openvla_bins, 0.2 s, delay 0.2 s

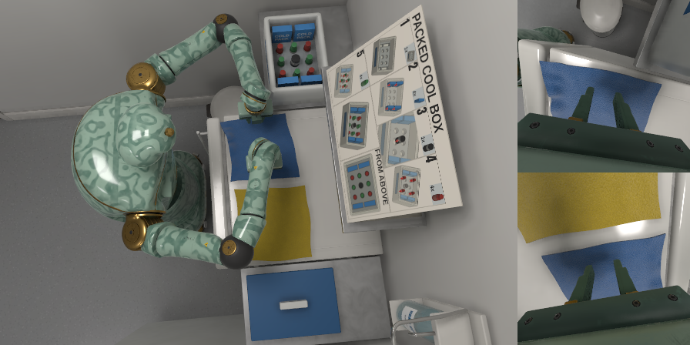R 18 -13 1249, 1 21 98, -99 11 -1, 34. L -12 -188 1286, -1 20 98, 99 -11 3, 34. Base. Camera 1277, 0 -21 -98

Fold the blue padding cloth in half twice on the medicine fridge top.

128 130 136 128 128 125 79 128 131 136 128 127 126 79 128 128 128
